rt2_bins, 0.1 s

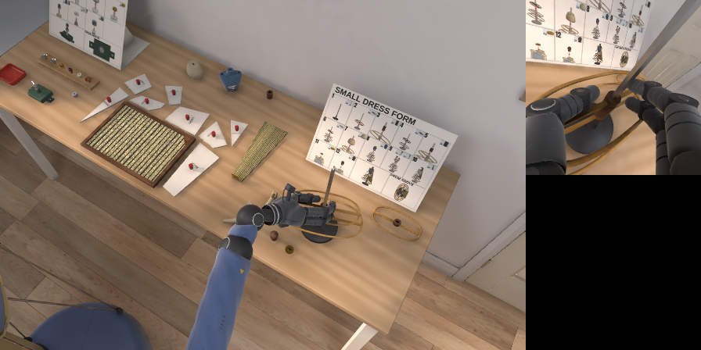R 973 -204 916, 89 -10 -44, 8 -93 37, 39, tips 0 -32 177, 15 30 178, -15 30 178. Base. Camera 487 -630 2087, 28 44 -85, 84 -54 0

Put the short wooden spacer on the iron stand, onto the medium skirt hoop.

0 126 129 131 128 128 128 190 128 128 128 128 128 128 128 128 128 128 128 128
